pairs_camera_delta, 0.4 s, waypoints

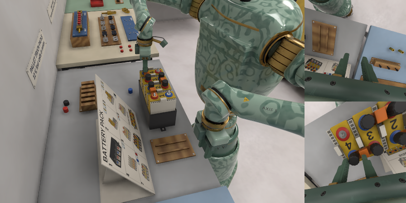R -33 -163 1019, -2 74 67, 3 67 -74, 33. L 164 147 664, -1 74 68, 24 66 -71, 32. Base. Camera 772, 1 -74 -68

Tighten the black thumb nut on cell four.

R: position x=+0 y=+0 z=+0 rotation rx=-0.1 ry=+9.1 rz=+8.3 grip=-33 | L: position x=+0 y=+0 z=+0 | base forward=+0 left=+0 turn_left=+0.0
